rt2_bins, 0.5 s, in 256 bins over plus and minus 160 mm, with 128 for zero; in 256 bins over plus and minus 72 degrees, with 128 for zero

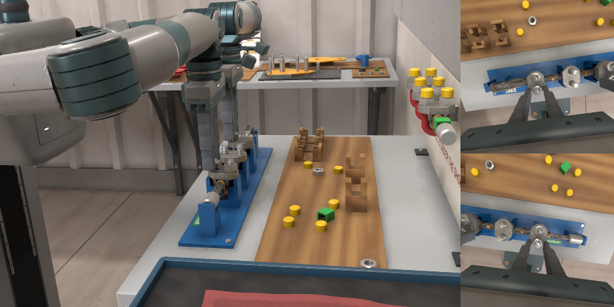R 502 -70 96, 0 0 -100, 6 -100 0, 32. L 492 120 95, 0 0 -100, 6 -100 0, 32. Camera 818 -1006 447, -27 91 -33, 96 26 -6

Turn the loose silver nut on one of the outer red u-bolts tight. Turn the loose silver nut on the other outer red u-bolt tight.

0 130 125 127 128 128 189 255 129 126 128 128 128 190 254
